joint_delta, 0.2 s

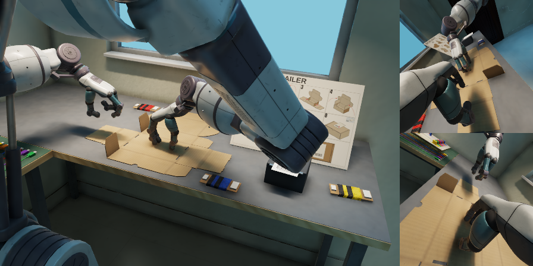R joints 44 30 -59 90 66 -56 -34, 591 6 23, 0 0 -100, 24 97 0, 51, tips 22 22 153, 30 94 155, 5 93 154. L joints 28 42 -27 93 84 -71 -63, 588 238 82, 3 -11 -99, -18 98 -12, 27, tips 24 -25 133, 25 -90 135, 8 -54 93. Torso joints 567. Base. Camera -349 -413 575, 86 26 -44, 31 -95 5

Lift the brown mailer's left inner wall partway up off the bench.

R494498497489495511492504t502497500i500504501m501500500 L531498507423523478439501t500500500i500501500m500500500 T498 B500500500
